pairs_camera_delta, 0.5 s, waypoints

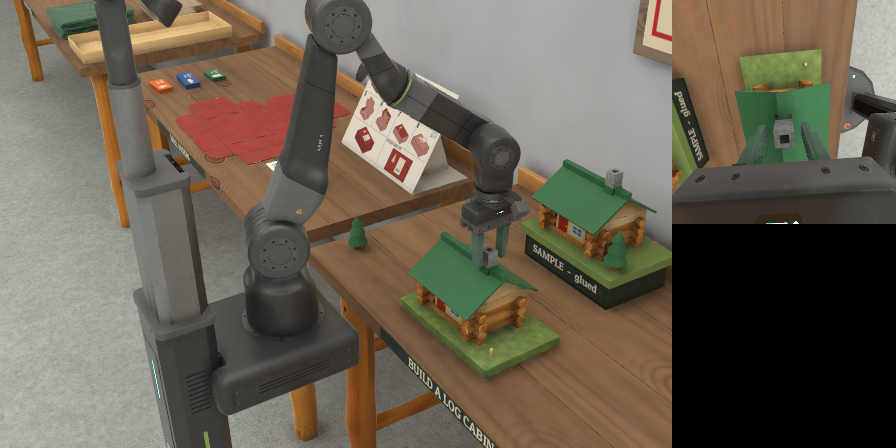R 297 60 1564, 5 87 50, -86 29 -42, 46. Base. Camera 1036, -4 -86 -50

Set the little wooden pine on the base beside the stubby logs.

position x=-6 y=-32 z=-12 rotation rx=+0.0 ry=+0.0 rz=+0.1 grip=+16 | base forward=+0 left=+0 turn_left=+0.0
